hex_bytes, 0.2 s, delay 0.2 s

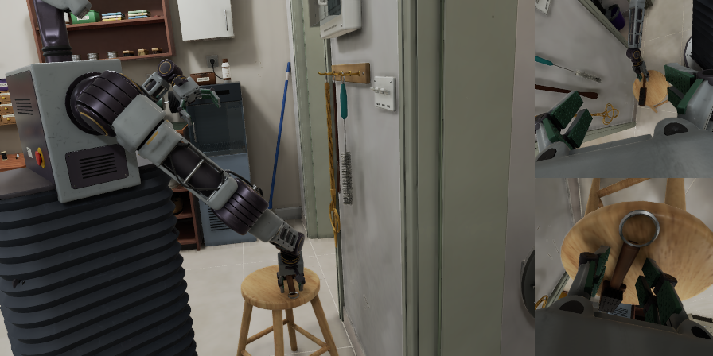R 16 734 1359, -3 88 47, -100 -1 -6, 52. L -237 130 1546, 56 66 -50, -83 39 -41, 112. Camera 1210, -2 25 97, 100 9 0

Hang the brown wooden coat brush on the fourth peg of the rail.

8008008067F37F580FFD1800800800800800800000
